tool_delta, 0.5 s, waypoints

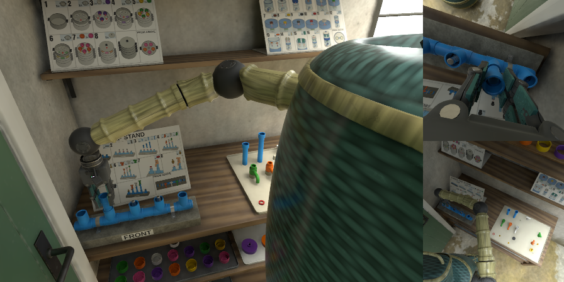R -396 563 625, 0 100 0, -97 0 -23, 31. Base. Camera 722, -2 48 88, 100 4 0

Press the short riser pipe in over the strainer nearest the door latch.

R500500512500500499470 B500500500
